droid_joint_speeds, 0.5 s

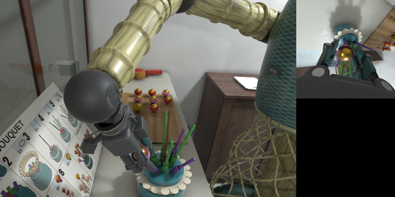R joints 105 -12 57 60 -44 -98 68, 705 231 976, -43 -31 -85, -6 -93 37, 50. Torso joints 676. Base. Camera 778 611 1324, -18 -87 -45, -98 17 6

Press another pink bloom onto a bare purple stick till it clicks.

[0.02, -0.03, 0.00, -0.07, 0.02, -0.05, -0.03, 0.46, 0.001, 0.000, 0.000, 0.000]
